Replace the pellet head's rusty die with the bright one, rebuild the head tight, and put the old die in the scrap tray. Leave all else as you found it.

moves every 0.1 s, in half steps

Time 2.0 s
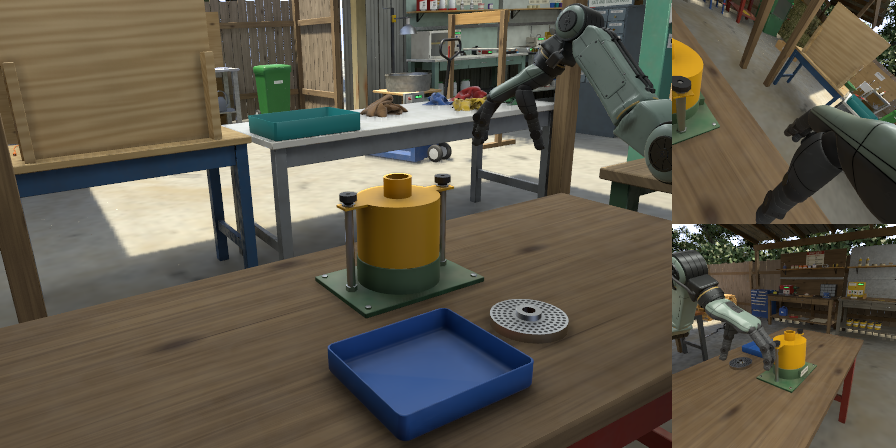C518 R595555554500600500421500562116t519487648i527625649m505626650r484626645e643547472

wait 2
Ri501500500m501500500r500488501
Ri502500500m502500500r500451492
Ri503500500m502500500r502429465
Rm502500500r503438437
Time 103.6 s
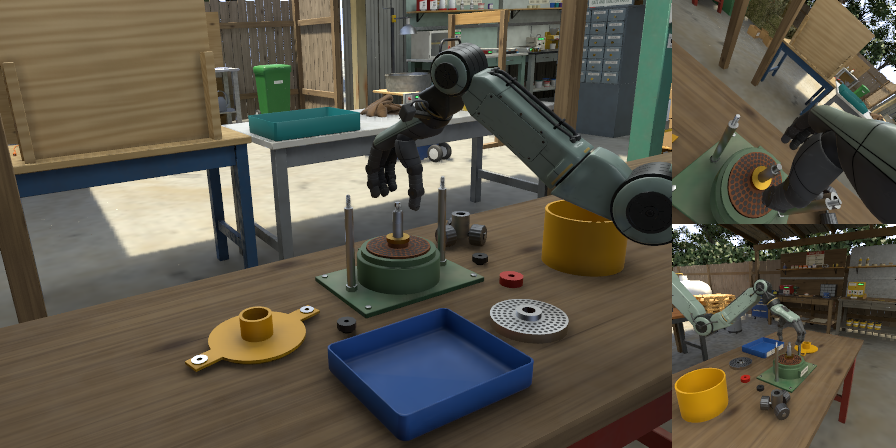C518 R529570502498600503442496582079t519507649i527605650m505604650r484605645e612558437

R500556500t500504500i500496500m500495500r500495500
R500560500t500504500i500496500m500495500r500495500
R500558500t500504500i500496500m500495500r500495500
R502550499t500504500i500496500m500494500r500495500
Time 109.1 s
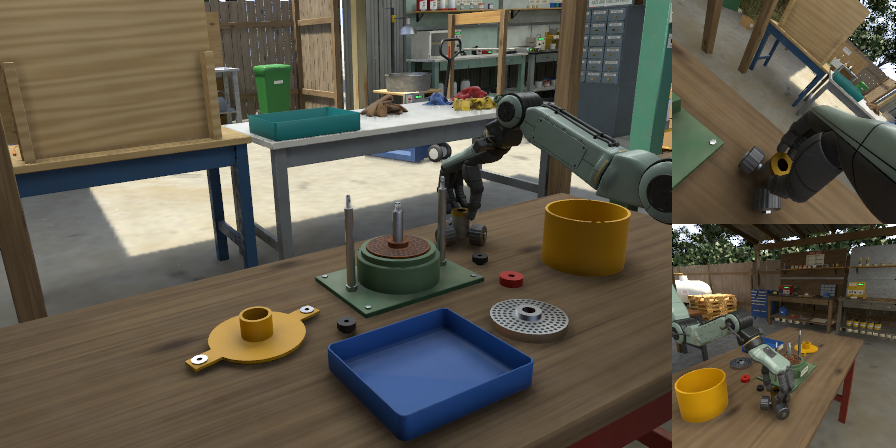C518 R570592552498600503442496582038t520523649i528581650m505580651r484572645e634558456

Rt500499500i500501500m500501500r500502500
R500502500t500499500i500501500m500501500r500502500
R500500500t500495500i500505500m500505500r500506500
R500496500t500493500i500509500m500512499r500512500
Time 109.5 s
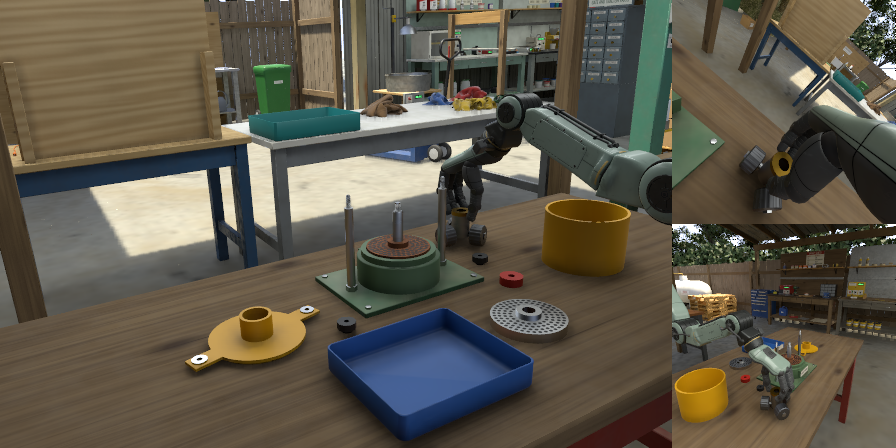C518 R569593552498600503442496581041t520522649i528582650m505581651r484575645e634558456

R500488500t500492500i500512500m500514499r500512500
R500478500t500492500i500512500m500513499r500517500
R500468500t500491500i499511500m501511500r500518500
R500464500i499508500r500515500
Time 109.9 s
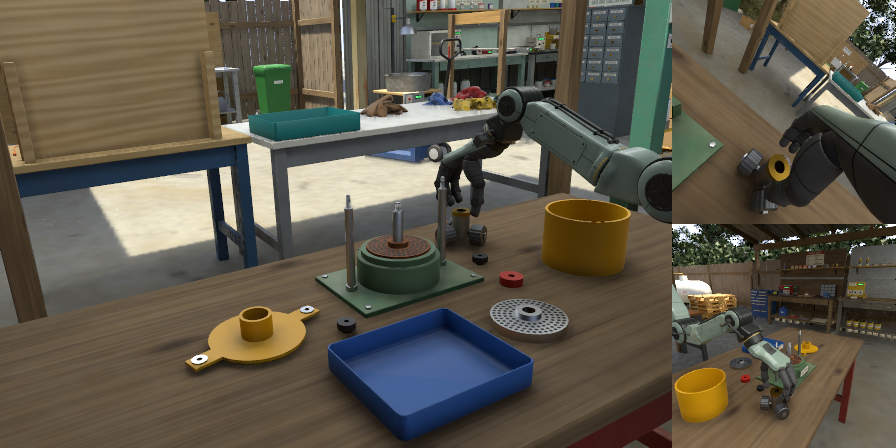C518 R570588551498600503442496582068t519511649i528598650m505598650r484595646e633557456

R498478501t500497500
R500498500t500501500
hold
hold
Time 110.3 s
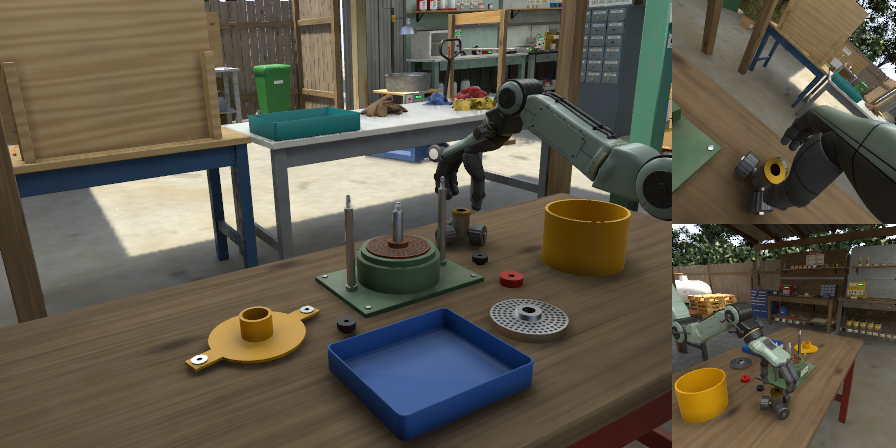C518 R569586552498600503442496582074t519509649i527602650m506602650r484603646e633557457

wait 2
Rt500498500i499504500m500494498r500498500
Rt500491501i497511501m500477487r500481495
Rt500483500i495518500m501455463r501454474
Rt500481498i494517498m502459452r502451451
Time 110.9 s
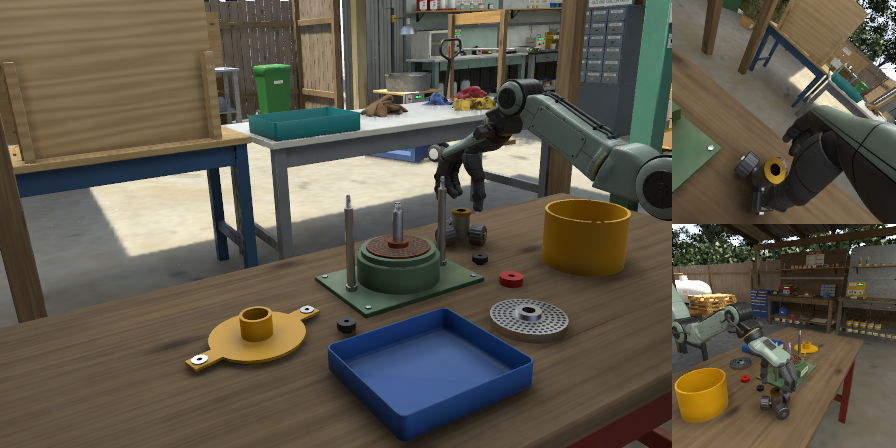C518 R569586552498600503442496582076t519501650i524614651m506577636r484581639e633557457

Rt500486498i495511497m502476455r503467447
Rr502488463
Ri499504499
Rm500499496r500499492
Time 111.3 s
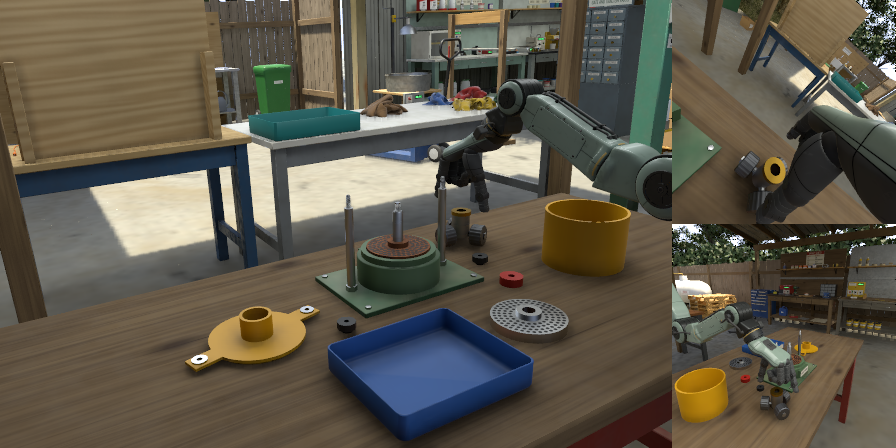C518 R569586552498600503442496582082t519487647i519623649m508553592r487548585e633557457

Rr500501495
hold
hold
R493494499498500501500t500507501i500493501
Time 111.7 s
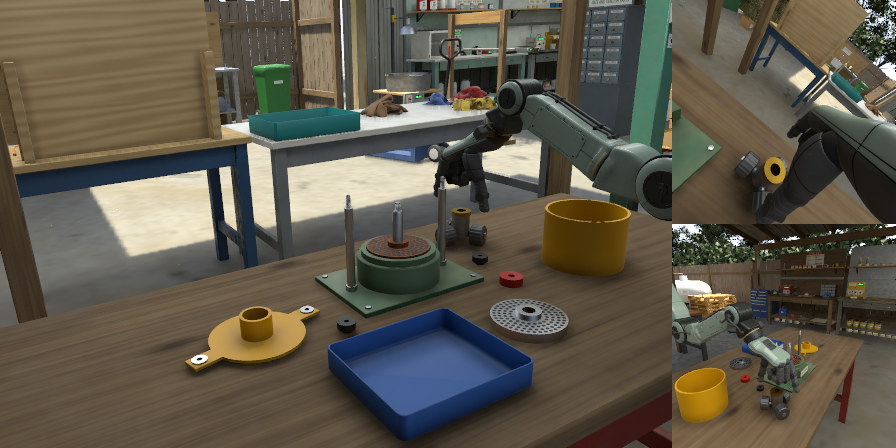C518 R569586552498600503442496582083t519487647i519625648m508552590r487549580e633557457

R482488496t500511501i500489501
R467478494497500502500t500513501i500487501
R452468488493500504500t500512500i500489500
R438456480491500508500t500511500i500490500
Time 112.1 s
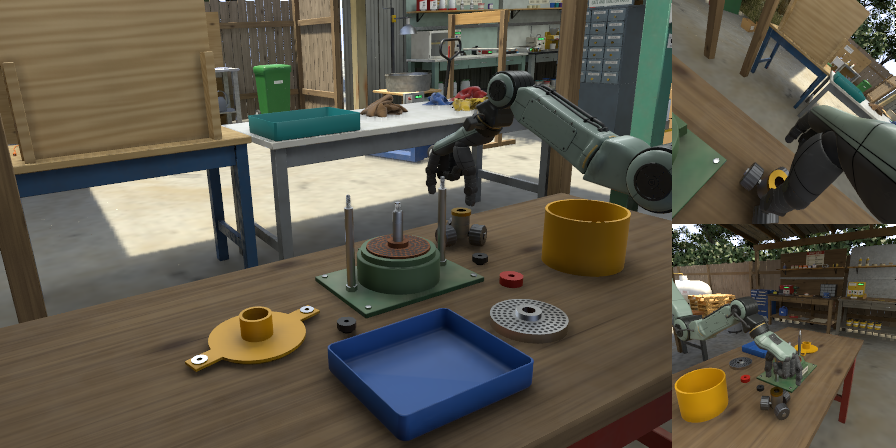C518 R562581550496600500442498582062t519501649i519611650m508552590r487549580e629553459

R428452469487500510500t500510500i500489498
R425454460485500511500t500510494i500489492
R426456450485498511500t501511487i501489487
R432460440484498512500t501510484i502491483
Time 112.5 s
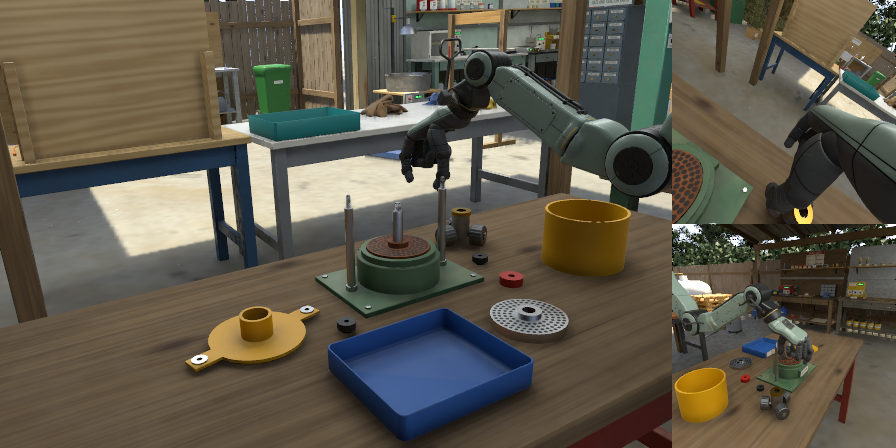C518 R546571541489599489442502581040t520515643i520595642m508552590r487549580e621547461

R439466431485500513500t501505489i501497492
R447474422485498513500t501505492i501497494
R457482416484498512500t501503496
R468492410484498512500t501503497
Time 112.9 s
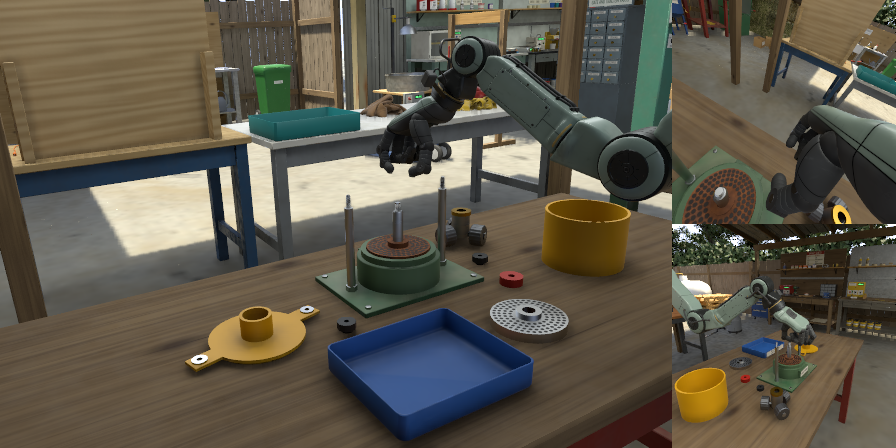C518 R533565523480595478441506580029t521523630i522589631m508552590r487549580e617549456

R479500409485498511500t501501498
R489504419489498509500
R495506434492498507500
R501508456495498503500
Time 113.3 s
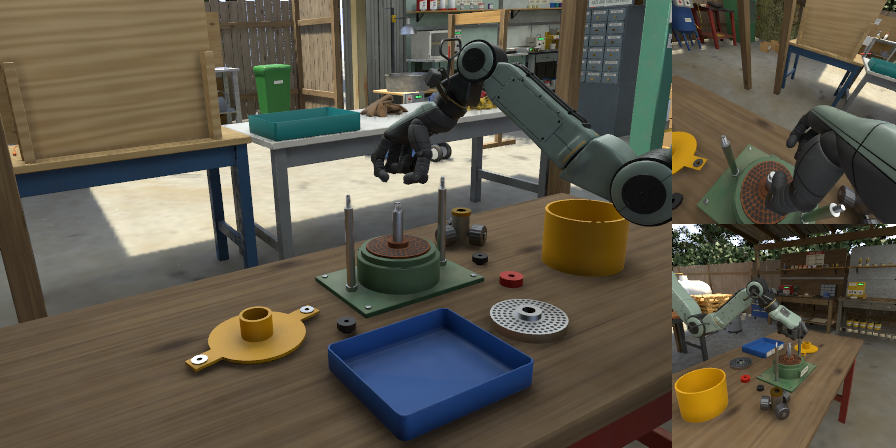C518 R530565506474592470440508579028t522524628i522589631m508552590r487549580e619556448

R502506476
R501504490
R501502497498500501500
hold
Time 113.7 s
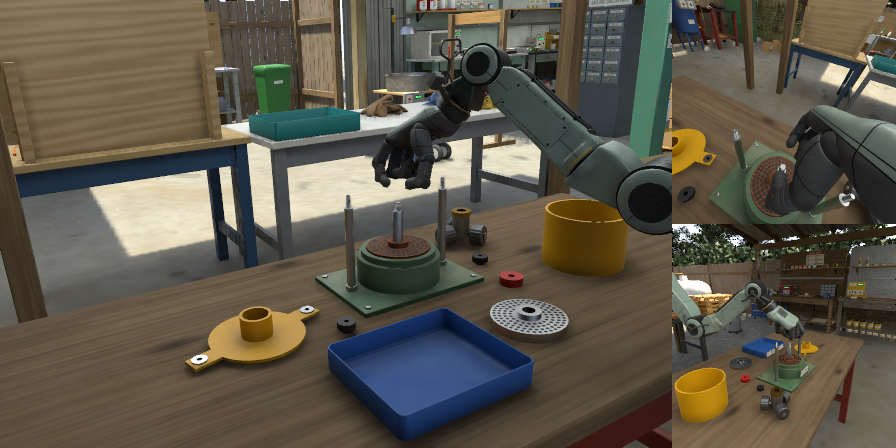C518 R530566501473591468439509579028t522524628i522589631m508552590r487549580e620557446

hold
hold
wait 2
R500506500
R500516500
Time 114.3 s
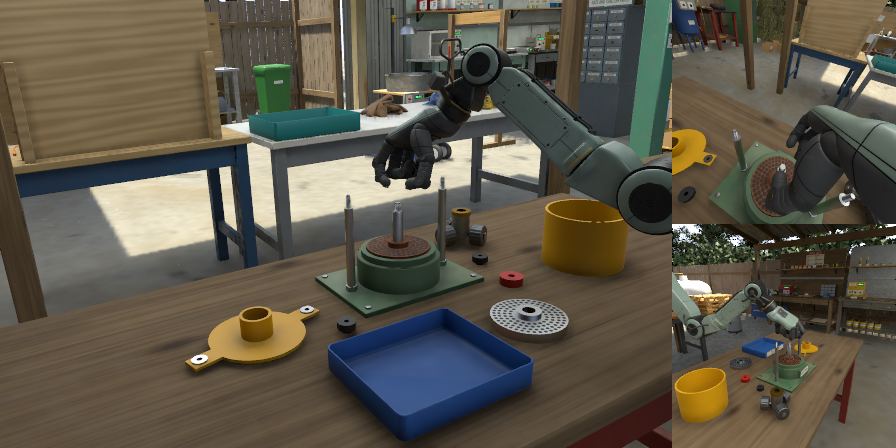C518 R530566501473591468439509579028t522524628i522589631m508552590r487549580e620557446

R500530500
R500542500
R500554500
R500560500
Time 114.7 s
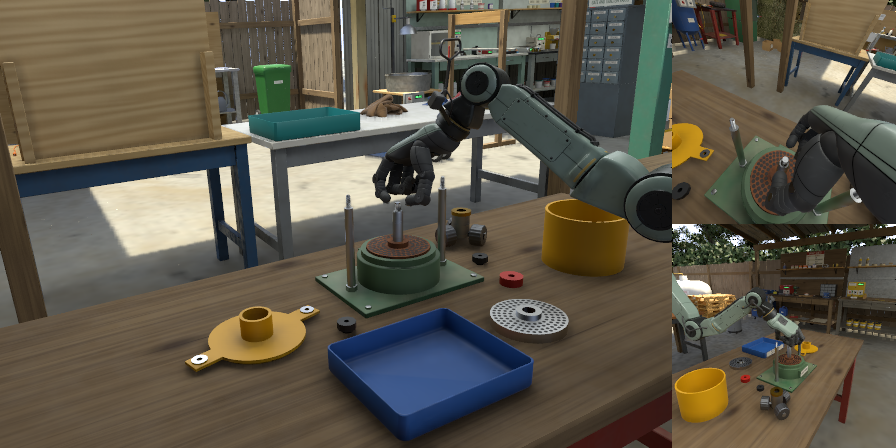C518 R530574501473591468439509579028t522524628i522589631m508552590r487549580e622560444

R500562500
R502562499
R502556499
R500548500
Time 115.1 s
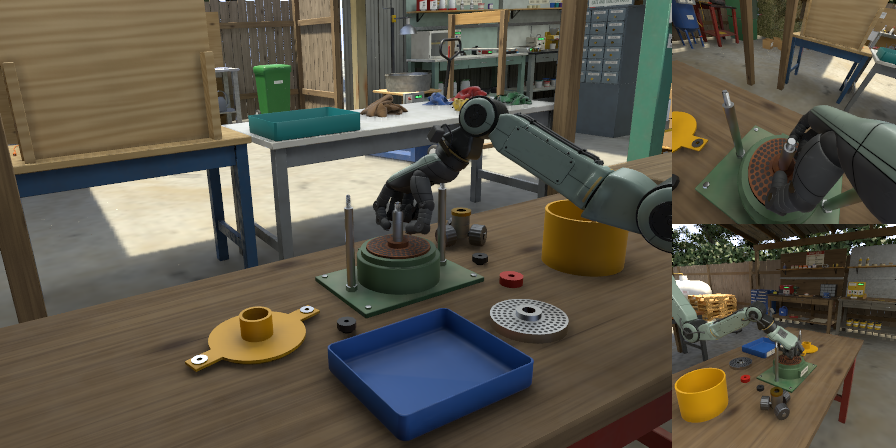C518 R530589501473591468439510579028t522524628i522589631m508552590r487549580e625563441

R500534500
R500518500
R500508500
hold
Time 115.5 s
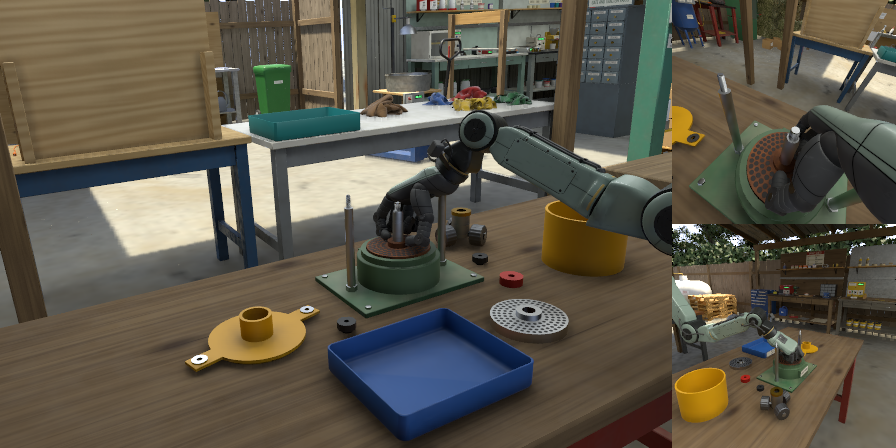C518 R530593501473591468439509579028t522524628i522588630m508552590r487549580e626564440

hold
Rt500503501i500497501
Rt500505501i501496501
Ri501496501
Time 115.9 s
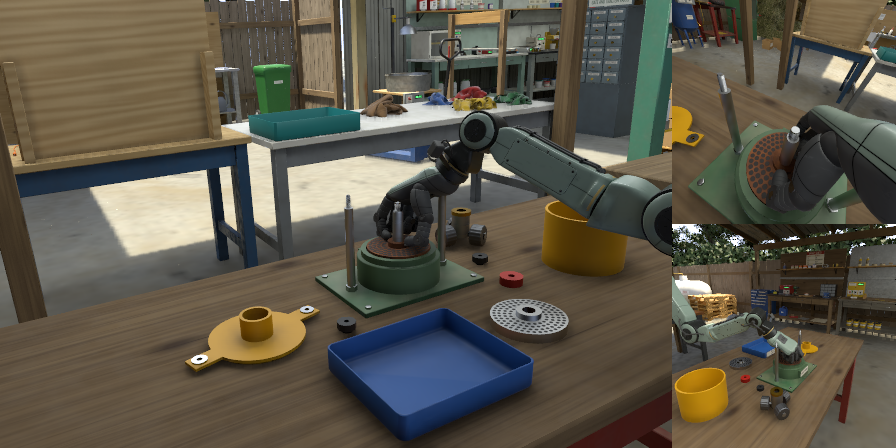C518 R530594501473591469439509579023t522527629i523585630m508552590r487549580e626564440

Rt500504500i501495501
Ri500495500
Rt500498499i500495500
Rt500506497i500493497m500500498r500500498
Rt501515494i502485493m500500496r500500496
